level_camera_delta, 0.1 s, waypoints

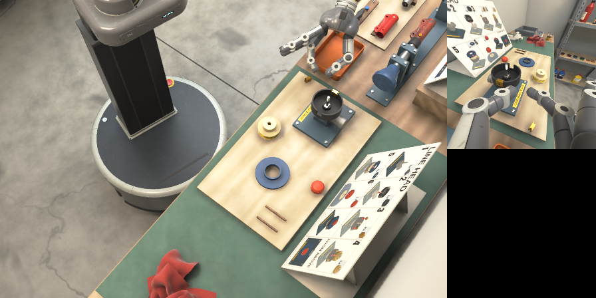R 218 1339 917, -37 41 -83, -92 -6 38, 19, tips 0 -22 176, 30 122 159, 0 20 178, -30 125 157. Camera 1477, -5 89 44, 100 5 0

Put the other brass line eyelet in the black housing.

R495507508499528501499t500500500i500503497r500499500
